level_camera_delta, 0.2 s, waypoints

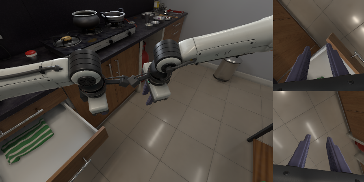R 47 382 340, -10 94 32, -29 -34 90, 39. L -136 383 291, -11 94 32, 28 34 -90, 39. Base. Head -10 45. Camera 1257, 0 71 71, 100 0 0

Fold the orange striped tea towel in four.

R500500500500500500500 L500500500500500500500 B485502426 E500500
